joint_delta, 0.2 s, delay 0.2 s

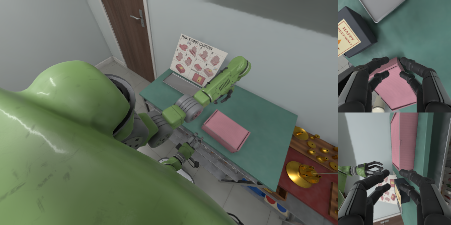R joints -88 -37 42 87 66 115 51, 333 37 928, 97 -9 -24, -24 2 -97, 20, tips 19 -18 146, 18 18 146, -18 18 147, -18 -18 147. L joints -13 32 37 40 126 140 -76, 626 72 957, 0 0 -100, 82 -57 0, 24, tips 19 20 147, 18 -20 147, -18 -20 147, -18 20 146. Torso joints 729. Base. Camera 84 40 1559, 38 32 -87, 64 -77 0

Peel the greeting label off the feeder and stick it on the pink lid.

R537620466402526437535501t500500500i500500501m500500500r500500500 L500500500500500500500501i500499500m500500501r500500501 B500500500
